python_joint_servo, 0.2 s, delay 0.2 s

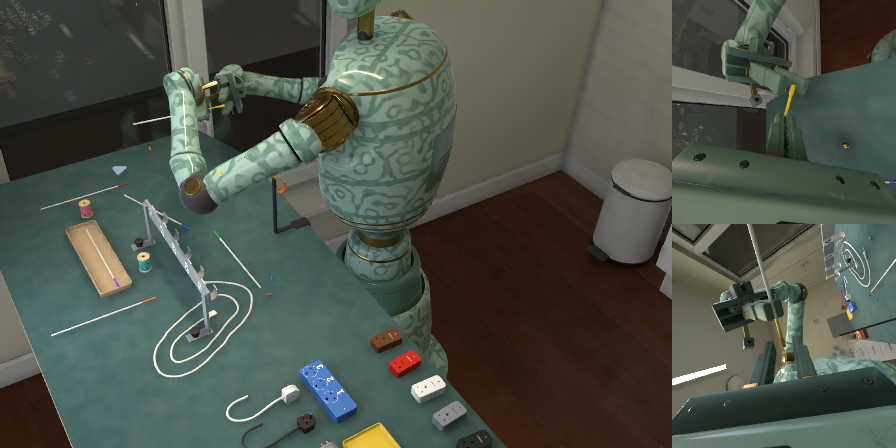R joints 44 9 -33 75 -83 99 -6, 447 39 255, -39 90 21, -30 9 -95, 24. L joints 60 39 -44 113 -124 89 65, 483 76 254, 17 -68 -71, -47 58 -67, 3. Torso joints 317. Base. Camera -527 1585 1359, 29 -71 -64, -91 -40 3
right.servo_j([0.765, 0.164, -0.576, 1.315, -1.454, 1.723, -0.105])
right.gripper.move(0.024)
left.servo_j([1.054, 0.678, -0.769, 1.976, -2.159, 1.560, 1.132])
left.gripper.move(0.003)
torso.move(0.317)
base.move(0.000, 0.000, 0.000)

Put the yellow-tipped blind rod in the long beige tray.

right.servo_j([0.754, 0.186, -0.560, 1.327, -1.456, 1.746, -0.110])
left.gripper.move(0.000)
